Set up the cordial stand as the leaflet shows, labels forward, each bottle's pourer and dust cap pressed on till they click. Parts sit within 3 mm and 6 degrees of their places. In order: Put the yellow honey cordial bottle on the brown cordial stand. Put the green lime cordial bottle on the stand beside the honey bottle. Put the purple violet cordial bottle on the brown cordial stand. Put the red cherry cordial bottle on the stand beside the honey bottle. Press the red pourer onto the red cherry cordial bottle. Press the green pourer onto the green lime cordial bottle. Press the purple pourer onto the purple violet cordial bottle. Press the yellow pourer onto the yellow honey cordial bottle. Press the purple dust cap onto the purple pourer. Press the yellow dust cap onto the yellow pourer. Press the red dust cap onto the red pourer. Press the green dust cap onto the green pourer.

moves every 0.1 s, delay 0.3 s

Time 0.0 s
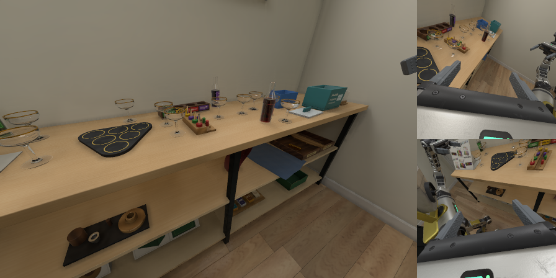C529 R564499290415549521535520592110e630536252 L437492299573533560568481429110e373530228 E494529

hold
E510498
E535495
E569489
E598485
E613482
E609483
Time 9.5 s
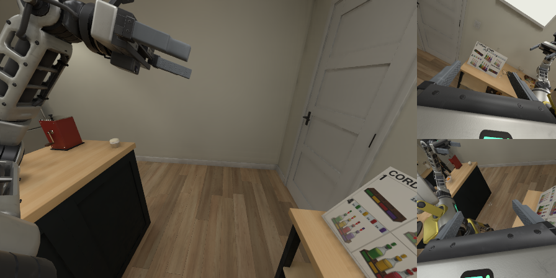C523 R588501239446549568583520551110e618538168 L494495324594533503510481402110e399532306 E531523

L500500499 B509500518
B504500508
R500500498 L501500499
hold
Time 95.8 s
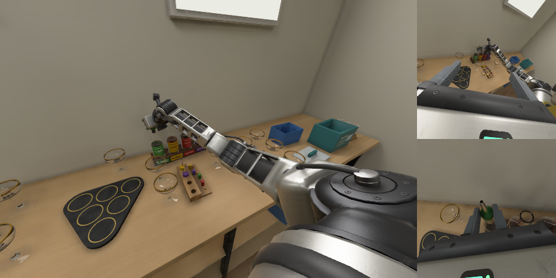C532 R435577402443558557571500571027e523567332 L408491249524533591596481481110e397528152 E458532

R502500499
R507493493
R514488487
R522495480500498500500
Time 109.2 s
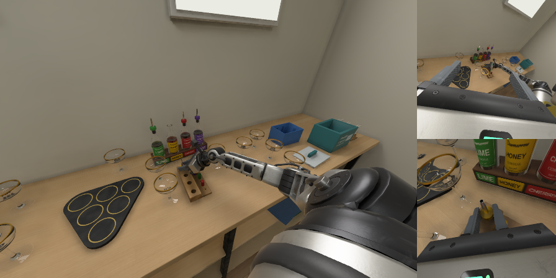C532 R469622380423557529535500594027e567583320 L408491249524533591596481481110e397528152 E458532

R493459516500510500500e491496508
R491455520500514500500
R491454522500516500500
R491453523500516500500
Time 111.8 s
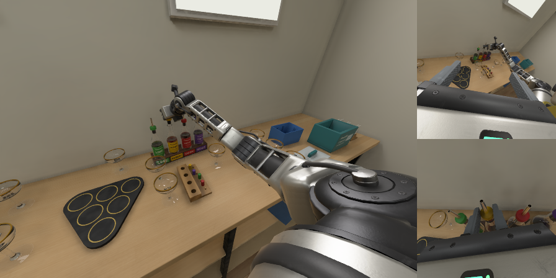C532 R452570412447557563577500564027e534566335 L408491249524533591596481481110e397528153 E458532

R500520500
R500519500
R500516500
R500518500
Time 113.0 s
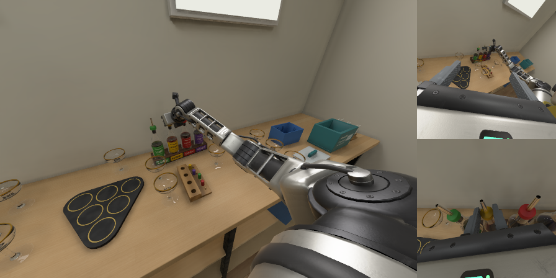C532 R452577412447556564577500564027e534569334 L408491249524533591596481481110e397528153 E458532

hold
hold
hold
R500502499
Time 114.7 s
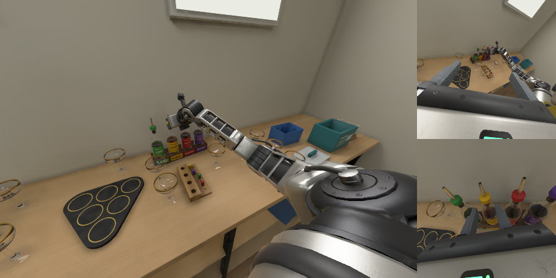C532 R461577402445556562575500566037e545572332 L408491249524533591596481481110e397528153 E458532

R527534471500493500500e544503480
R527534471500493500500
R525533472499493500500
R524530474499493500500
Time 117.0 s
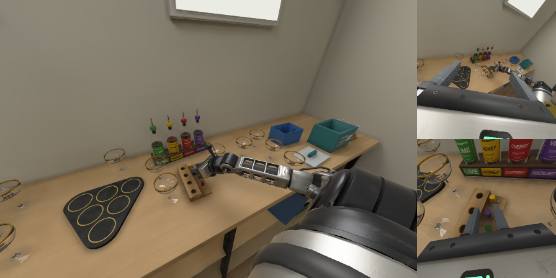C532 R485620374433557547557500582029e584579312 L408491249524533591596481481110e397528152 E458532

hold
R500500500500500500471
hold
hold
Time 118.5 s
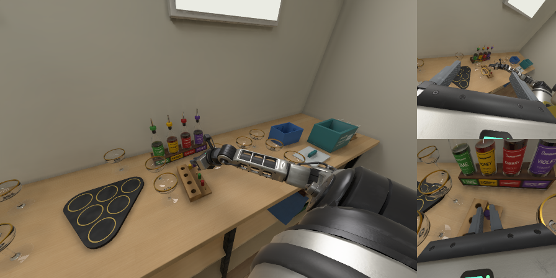C532 R484609380436557551562500578014e582577315 L408491249524533591596481481110e397528152 E458532

R506460534500514500500
R506460533500512500500
R505460533500510500500
R505461533500509500500
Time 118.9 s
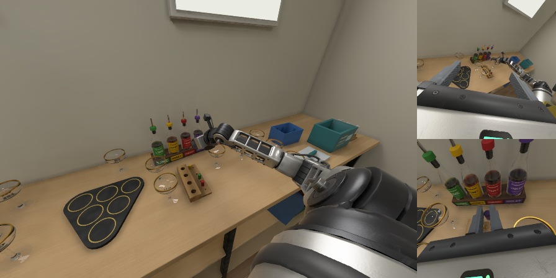C532 R487591393447557563576500565014e575575321 L408491249524533591596481481110e397528152 E458532

R504461533501508500500
R504461532501506500500
R504466529500505500500
R504471525500505500500
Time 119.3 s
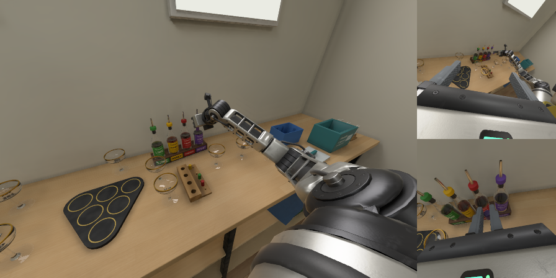C532 R489574408458557570586500552015e565571329 L408491249524533591596481481110e397528152 E458532

R502478519501504500500
R501484513501503500500
R501492507
R501497502
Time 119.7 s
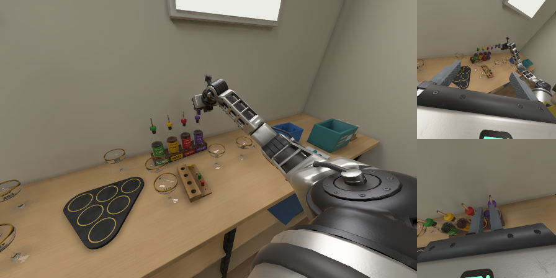C532 R491559420464557573590500544015e555563335 L408491249524533591596481481110e397528152 E458532

hold
hold
hold
hold
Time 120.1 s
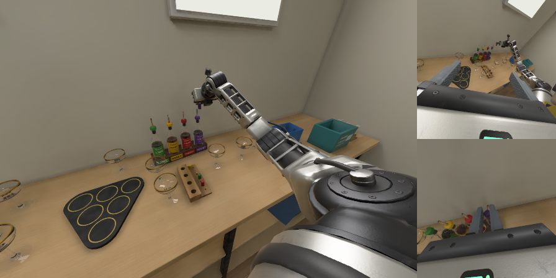C532 R491555424466557575591500542015e552560337 L408491249524533591596481481110e397528152 E458532

hold
R496501509
R492501518
R490502521
R491503519500500500500
R494505512
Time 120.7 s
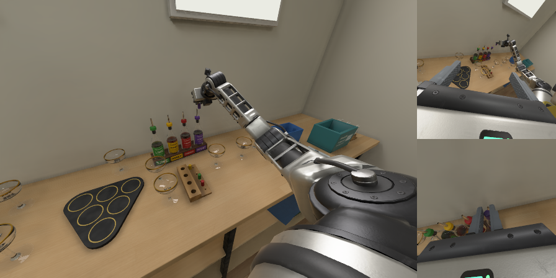C532 R490555426466557575591500542015e551560337 L408491249524533591596481481110e397528152 E458532

R497506506
R499508502
R500511501
R500515500
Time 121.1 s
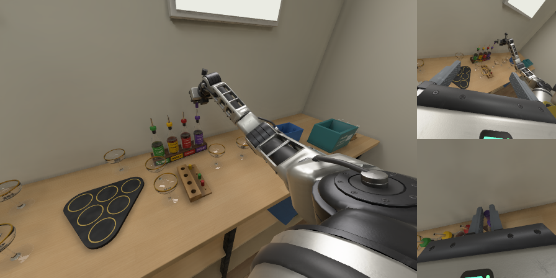C532 R487557433465557575591500542015e544557339 L408491249524533591596481481110e397528152 E458532

R501518500
R501517500
R500514500
R500512500
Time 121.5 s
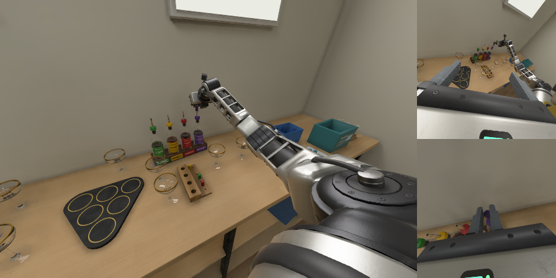C532 R487562433466557575591500542015e544558338 L408491249524533591596481481110e397528152 E458532

R500511500
R500505501
R500500501
R500496501
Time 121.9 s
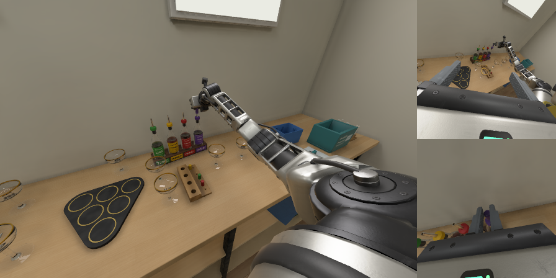C532 R487564434465555576591500542014e545561338 L408491249524533591596481481110e397528153 E458532

R500493500
R500492500
hold
hold
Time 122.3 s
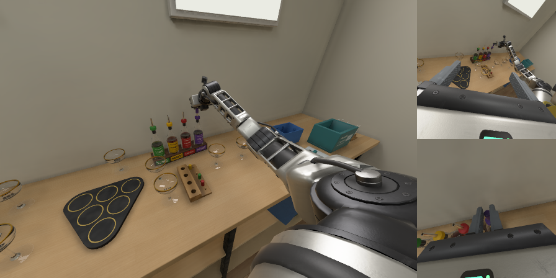C532 R487564433466558574591500542014e545560338 L408491249524533591596481481110e397528152 E458532

R500497499
hold
hold
hold
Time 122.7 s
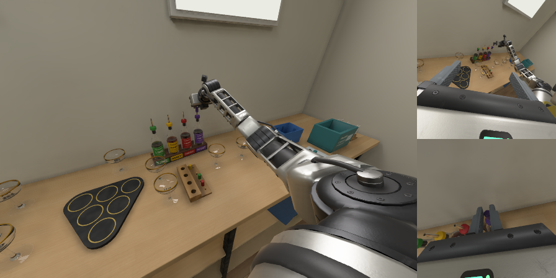C532 R487563433466557574591500542014e544559338 L408491249524533591596481481110e397528152 E458532

R500502499
R500506499500500500513
R500505500
hold
R500502499500500500500
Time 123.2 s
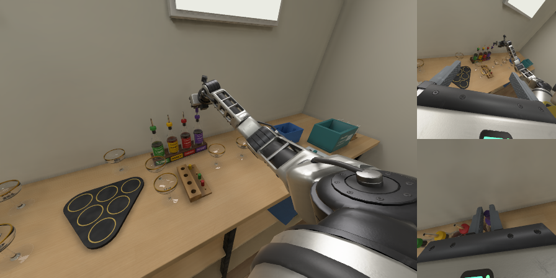C532 R487564433466557574591500542014e544559338 L408491249524533591596481481110e397528152 E458532

R501501498
R505493491
R508488482
R506500471500497500500
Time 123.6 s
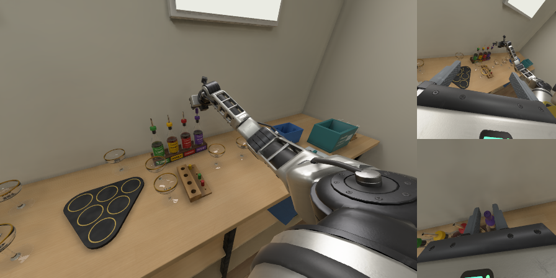C532 R487564433465557575591500542027e545560338 L408491249524533591596481481110e397528152 E458532

R502518465500493500500
R497533463499488500500
R494540462499485500500e532521482
R493542462500484500500
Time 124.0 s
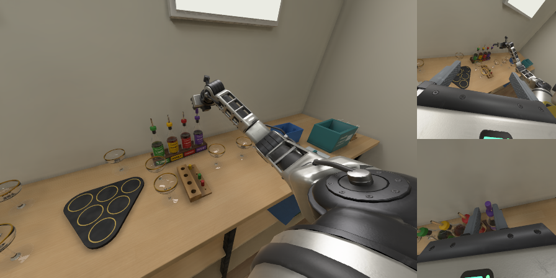C532 R489563424463557574589500545027e552562336 L408491249524533591596481481110e397528152 E458532

R493542463500484501500
R494542463500486501500
R495543463500490500500
R495542464500493500500
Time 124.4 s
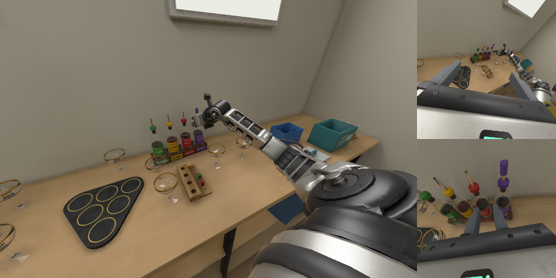C532 R487579408449557564578500563027e566570329 L408491249524533591596481481110e397528153 E458532

R495541466499495500500
R496537469499496500500
R497532474500497500500
R497525480500497500500
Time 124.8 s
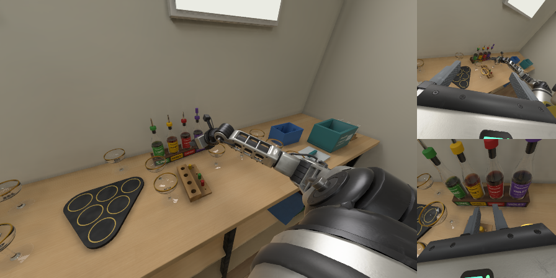C532 R485595394440556557569500572027e575576321 L408491249524533591596481481110e397528153 E458532

R498518486
R499509492500499500500
hold
R500500500
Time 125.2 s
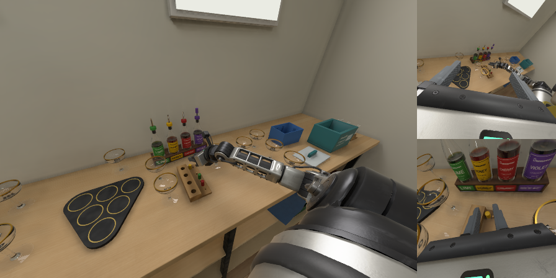C532 R483610382437556554565500576027e578581314 L408491249524533591596481481110e397528153 E458532

hold
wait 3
R496508504
R492516508
R491519508500499500500
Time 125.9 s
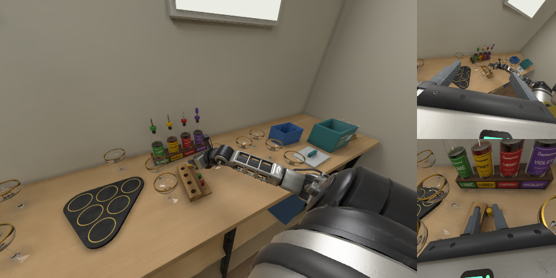C532 R483612380437556553565500576027e579582313 L408491249524533591596481481110e397528153 E458532

R492517507
R494514505
R494511504
R497506503
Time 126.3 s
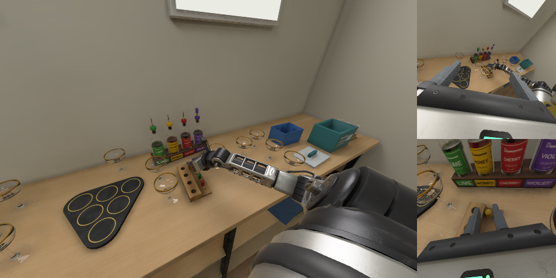C532 R480618383437557553564500577027e575584313 L408491249524533591596481481110e397528152 E458532

R499502501
hold
R500500500500500500472
hold
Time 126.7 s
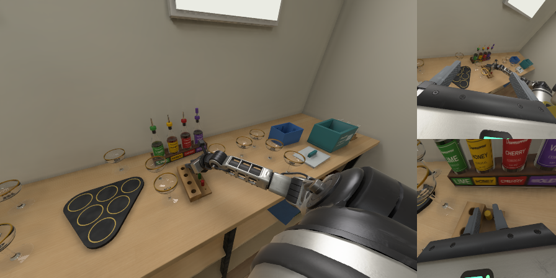C532 R478622385437556553564500577027e571586314 L408491249524533591596481481110e397528152 E458532

hold
hold
hold
hold
R500489500
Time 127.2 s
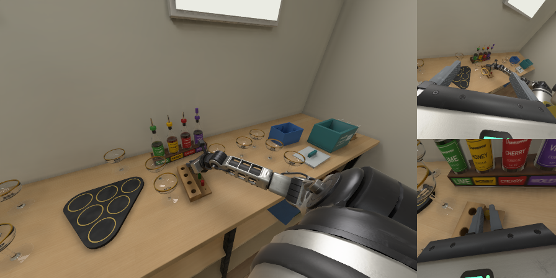C532 R478622385437556553564500577014e571587314 L408491249524533591596481481110e397528153 E458532

R498477502500501500500
R493467505500502500500
R487463508500503500500
R483458511500505500500
R482454513500506500500
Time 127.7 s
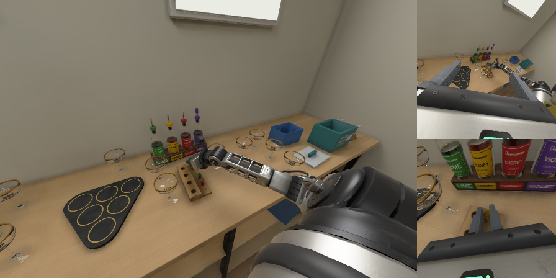C532 R477615386437556554565500576014e571586315 L408491249524533591596481481110e397528153 E458532

R482451514500507500500
R483451514500507500500
R484451515500505500500
R486451516500504500500
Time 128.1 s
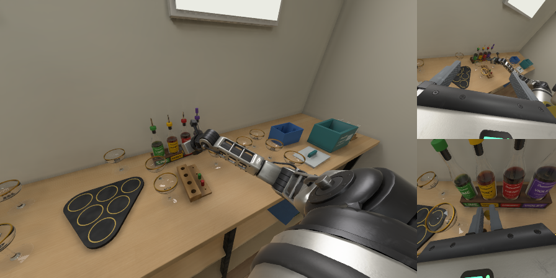C532 R471599390441556557570500572014e563584320 L408491249524533591596481481110e397528152 E458532

R487452516
R489453516
R491458514
R493464512500501500500
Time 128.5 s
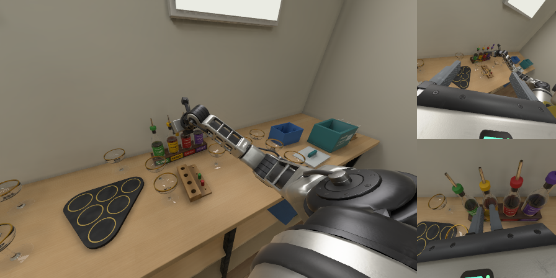C532 R464575397446557562576500565014e550578328 L408491249524533591596481481110e397528153 E458532

R493473509
R495480507500501500500
R498489504
R499496501
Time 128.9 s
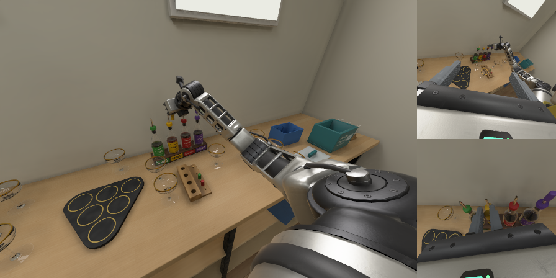C532 R460558403447557563576500565014e541568335 L408491249524533591596481481110e397528152 E458532

hold
hold
hold
hold
hold
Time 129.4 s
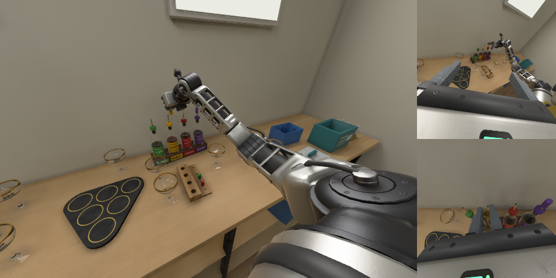C532 R459554404447557563577500564014e537564336 L408491249524533591596481481110e397528153 E458532

R494501507
R488502515
R485502518
R486503515
R491505510
R496507505
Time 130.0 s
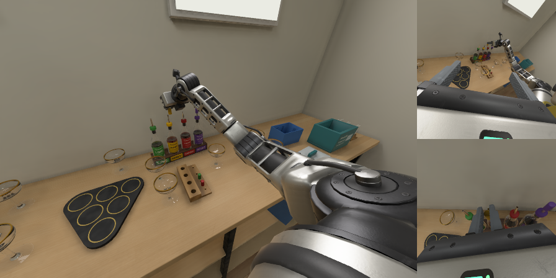C532 R456555407447557563576500564014e534563336 L408491249524533591596481481110e397528153 E458532

R500508502
R500510500
R500514500
R500518500
